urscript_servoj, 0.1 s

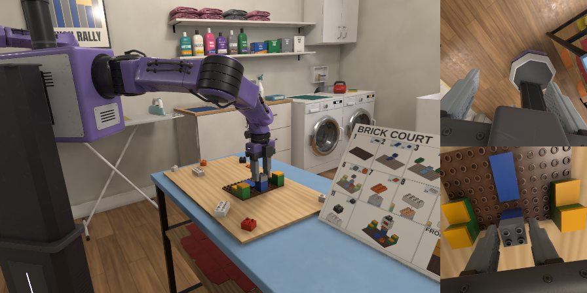R joints 94 114 61 108 58 79 -73, 280 -571 75, 0 0 -100, 73 -68 0, 42. L joints 153 49 36 102 -23 -102 65, 478 292 387, 0 0 -100, 0 -100 0, 94. Torso joints 817. Camera -642 -679 444, 93 25 -27, 24 -97 -6
servoj([1.6405, 1.9887, 1.0656, 1.8815, 1.0068, 1.3724, -1.2759]) # right
rq_move(142) # right
servoj([2.6626, 0.8593, 0.6356, 1.7879, -0.4076, -1.7760, 1.1270]) # left
rq_move(0) # left
set_torso([0.817])

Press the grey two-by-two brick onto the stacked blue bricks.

servoj([1.6400, 1.9865, 1.0759, 1.8918, 1.0022, 1.3863, -1.2697]) # right
